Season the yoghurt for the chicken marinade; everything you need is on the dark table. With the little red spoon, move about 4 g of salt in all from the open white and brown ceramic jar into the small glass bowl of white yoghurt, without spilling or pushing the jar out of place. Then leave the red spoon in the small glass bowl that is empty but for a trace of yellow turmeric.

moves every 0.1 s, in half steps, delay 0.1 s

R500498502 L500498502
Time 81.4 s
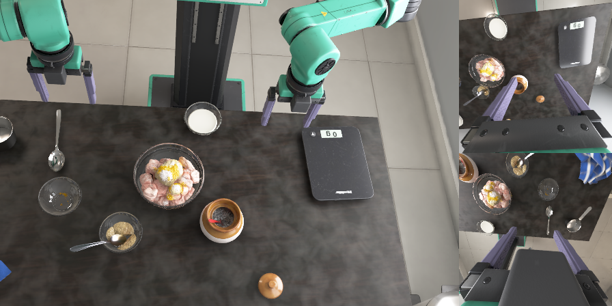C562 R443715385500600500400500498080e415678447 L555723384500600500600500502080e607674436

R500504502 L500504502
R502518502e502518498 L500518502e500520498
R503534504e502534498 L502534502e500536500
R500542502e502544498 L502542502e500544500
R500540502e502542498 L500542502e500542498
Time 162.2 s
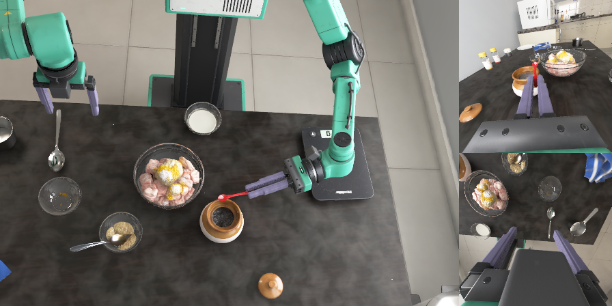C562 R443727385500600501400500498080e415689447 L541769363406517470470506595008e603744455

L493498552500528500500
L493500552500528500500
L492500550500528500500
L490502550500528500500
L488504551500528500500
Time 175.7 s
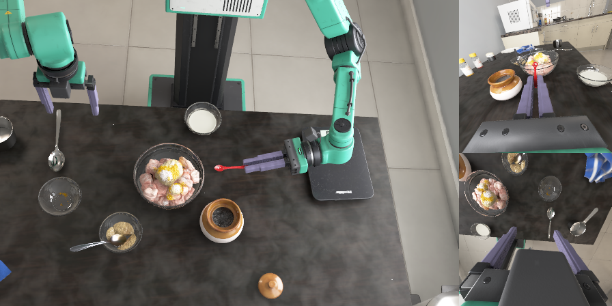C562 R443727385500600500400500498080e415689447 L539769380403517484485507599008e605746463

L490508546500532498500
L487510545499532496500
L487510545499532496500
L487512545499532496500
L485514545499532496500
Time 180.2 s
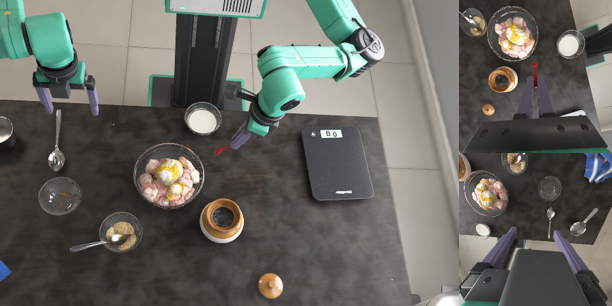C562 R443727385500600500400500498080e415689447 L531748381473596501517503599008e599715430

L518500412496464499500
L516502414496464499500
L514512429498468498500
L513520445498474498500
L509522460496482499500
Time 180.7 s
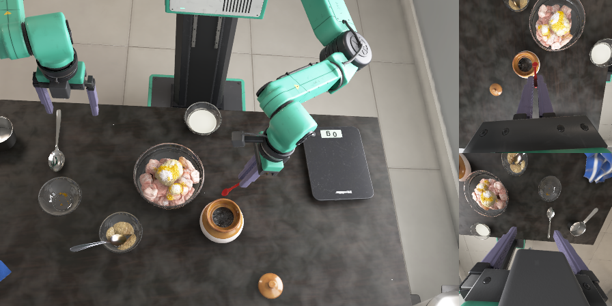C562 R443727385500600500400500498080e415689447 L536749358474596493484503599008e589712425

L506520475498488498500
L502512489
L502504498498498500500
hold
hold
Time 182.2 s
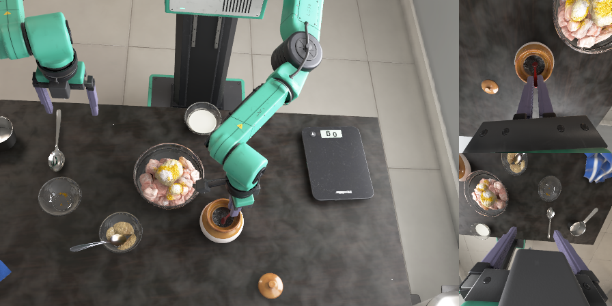C562 R443727385500600500400500498080e415689447 L533771350502600499475502597008e561711420

L502510502492500526500
L503506504489500530500
L499506504491500530500
L496506503492500528500
L494504499494500523500
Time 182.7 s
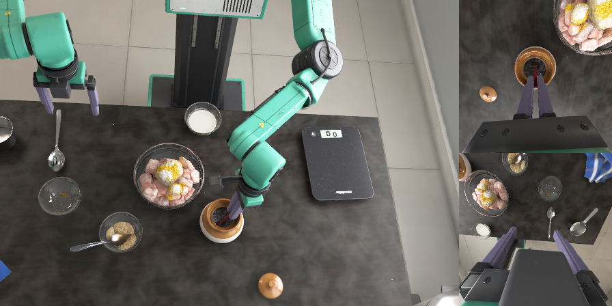C562 R443726385500600501400500498080e415689447 L532774350482598491475504597008e576718423

L494502499494500515500
L494500501497500509500
L498500502496500511500
L505500503494500515500e528506509
L505498505495500517500
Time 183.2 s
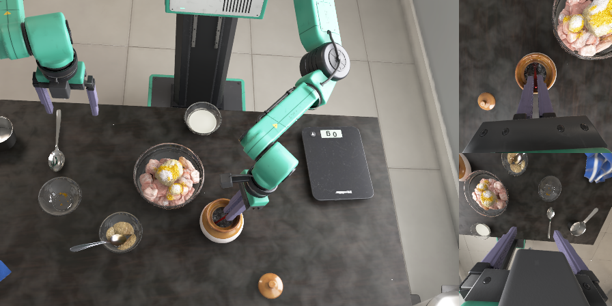C562 R443727385500600501400500498080e415689447 L531775350467593486474505596008e584723426

L505496503495500517500
L502496502495502517500
L500498502493502517500
L500498502495500517500
L500496502495500517500
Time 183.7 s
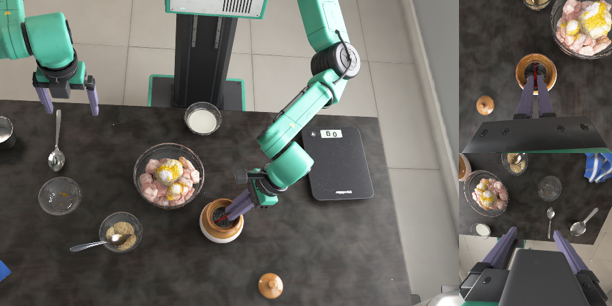C562 R443727385500600501400500498080e415689447 L531775350454587483474506596008e589725429

L503496504494500515500
L505492503494500515500
L507490505
L509486507499500504500
L511486506499500504500
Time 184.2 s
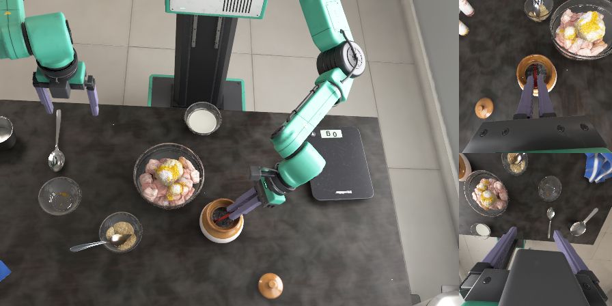C562 R443727385500600501400500498080e415689447 L532773350443579479473506596008e594728433

L513488506499500504500
L513490506499500504500
L513492508499500506500
L513494508497500509500
L517494507496500513500
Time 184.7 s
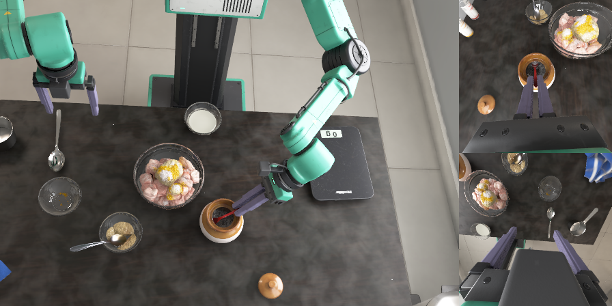C562 R443727385500600501400500498080e415689447 L535771351440577478473506596008e597728435

L517494507496500515500
L517496507494500515500
L515496506494500515500
L513494506493500517500
L509494507493500519500
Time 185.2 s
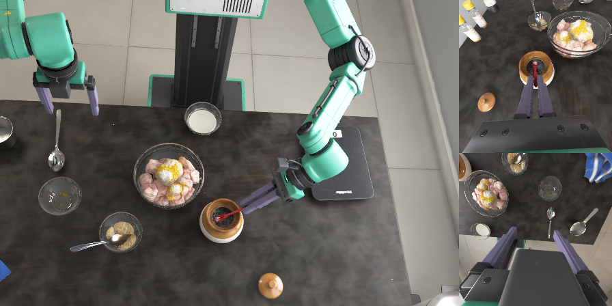C562 R443727385500600501400500498080e415689447 L539770352431567475472507596008e602730440

L509494507493500521500
L511492504492502526500
L511490504489502532500
L509490505488500535500
L509492505488500535500
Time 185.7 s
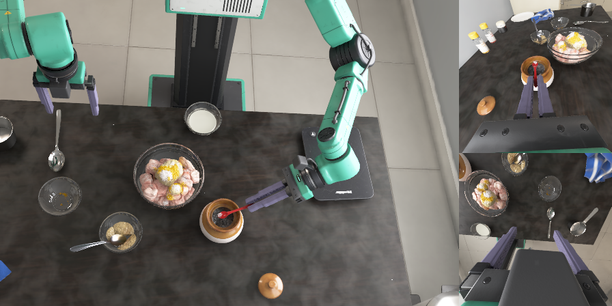C562 R443727385500600501400500498080e415689447 L542768353417548471471507595008e604734444

L507496505488500537500
L503500504490500534500
L501502504493500519500
L501500504497500507500
hold
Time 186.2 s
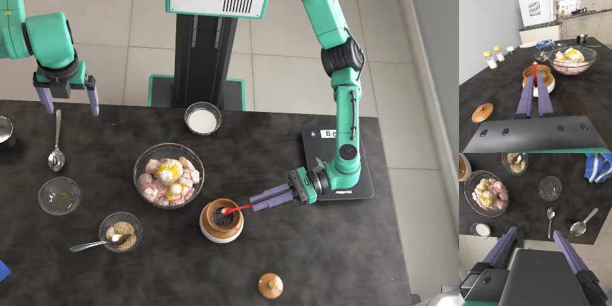C562 R443727385500600501400500498080e415689447 L543768354408520467468507595008e600740446

hold
hold
hold
hold
L501498506500502500500
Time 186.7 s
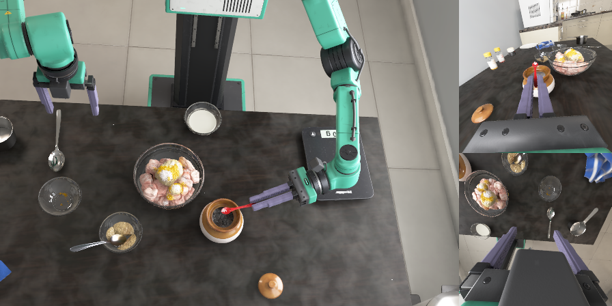C562 R443727385500600501400500498080e415689447 L543768354407519467468507595008e600740447

L500498510500504500500
L499498516498506502500
L498500523498508502500
L496500527501512504500
L495500531499514504500
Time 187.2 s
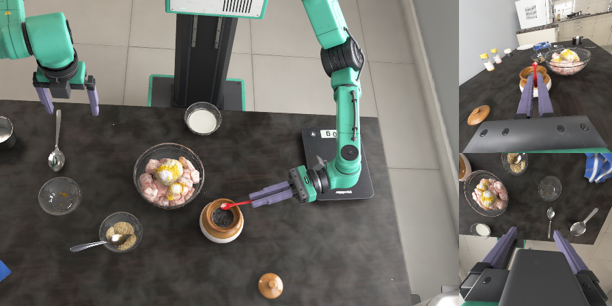C562 R443727385500600501400500498080e415689447 L543768357406518471472508596008e600741447

L494500536498516502500
L493500542500518502500
L492500548500522502500
L493500552500524500500
L491500552500524500500
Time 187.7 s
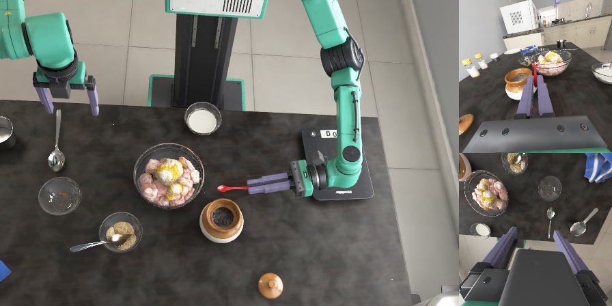C562 R443727385500600501400500498080e415689447 L541769366402515486487507599008e600741447

L489500553500524500500
L489500553500524500500
L489502553500524500500
L488504551500522500500e501496496
L488506551500522498500
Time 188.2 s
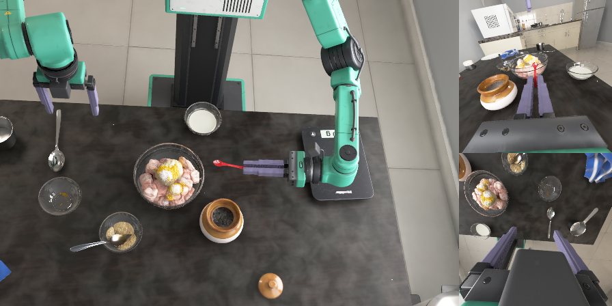C562 R443727385500600501400500498080e415689447 L538770381402516509511507599008e600741448

L488508551500524498500
L487510553500524498500
L486512551497522496500
L486512551497522496500
L486514551499522494500
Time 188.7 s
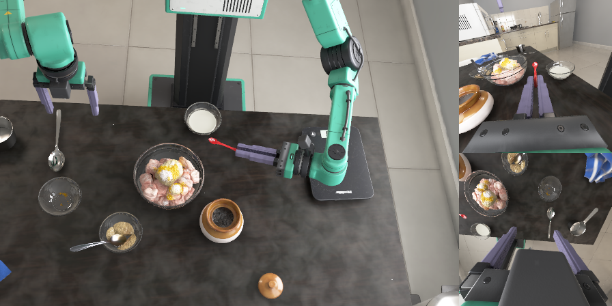C562 R443727385500600501400500498080e415689447 L535773395406519529531508595008e600742449

L486514551499522492500
L486512551494520489500
L486508551491516483500
L491504544488508476500
L496500535485502470500
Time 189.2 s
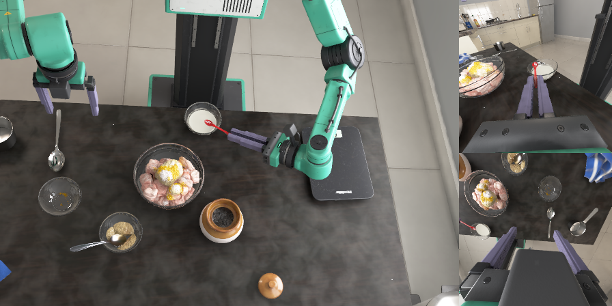C562 R443727385500600501400500498080e415689447 L531776407414528543547508588008e602742451

L497496521483500468500
L498492511483500468500
L497490505483500470500
L496490503483500470500
L497488505483500468500
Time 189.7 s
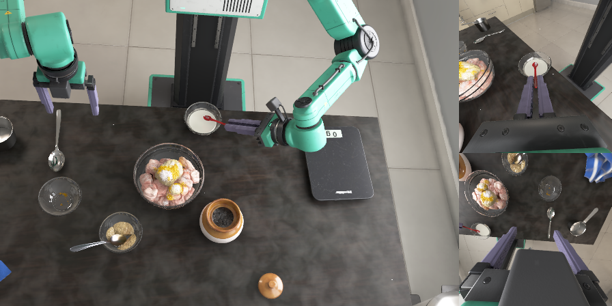C562 R443727385500600501400500498080e415689447 L530775412427558537550507586008e610737455

L495486505482500466500
L493486505483500468500
L491484508485500468500
L489484508485500468500
L489484508483500468500
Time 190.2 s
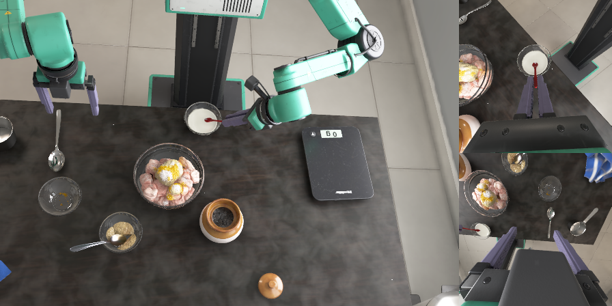C562 R443727385500600501400500498080e415689447 L528772413449582526552506585008e610734451

L487482508483502468500
L488482510483500468500
L486484511483500468500
L486486511483500470500e462482454
L487490508485500474500e468474457
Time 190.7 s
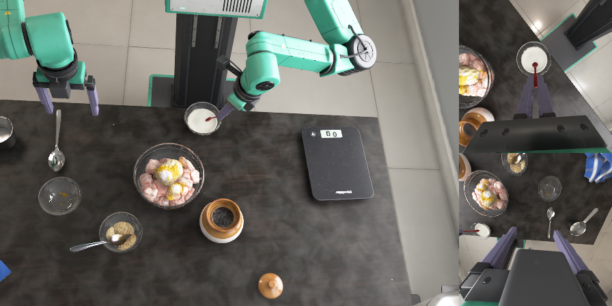C562 R443727385500600501400500498080e415689447 L525768415476596511553504584008e602733442

L493492505491500481500e476478467
L497496505
L501498504498500498500
hold
hold
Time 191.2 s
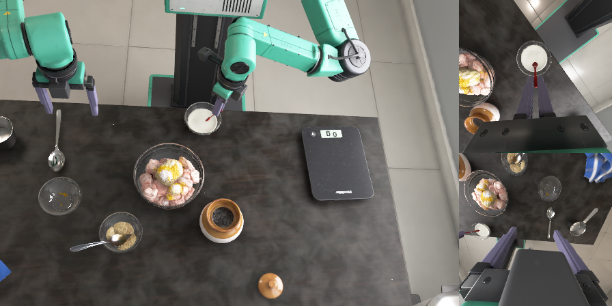C562 R443727385500600501400500498080e415689447 L523766416490599503554503584008e597728435

hold
hold
hold
hold
L500478502502502502500e503480491
